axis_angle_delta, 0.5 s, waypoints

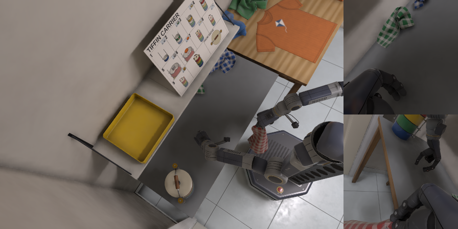R 266 51 81, 2 1 -100, 59 81 2, 0, tips 15 40 125, 25 48 125, 7 52 126, -10 43 56, -22 42 51. L 495 276 34, -2 -4 -100, -87 49 0, 37, tips 15 -21 124, 24 -73 125, 6 -73 125, -10 -40 66, -22 -39 60. Base. Camera 296 580 1484, 29 -21 -93, -82 -56 -13

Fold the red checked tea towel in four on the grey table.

right position: 0.7 -2.0 8.5; rotation: 0.32 -0.16 0.94 7.3; gripper: 0.0; thumb: 0.3 2.6 -1.1; index: -0.5 -1.1 -0.4; middle: -0.2 -1.2 -0.6; ring: 0.0 0.0 0.0; little: 0.0 0.0 0.0
left position: -0.4 -0.8 3.9; rotation: -0.85 0.50 0.17 6.4; gripper: 4.2; thumb: 0.0 0.3 0.0; index: 0.0 -0.3 0.0; middle: 0.0 -0.4 0.0; ring: 0.0 -0.1 0.0; little: 0.0 0.0 -0.1
base: 0.0 0.0 0.0
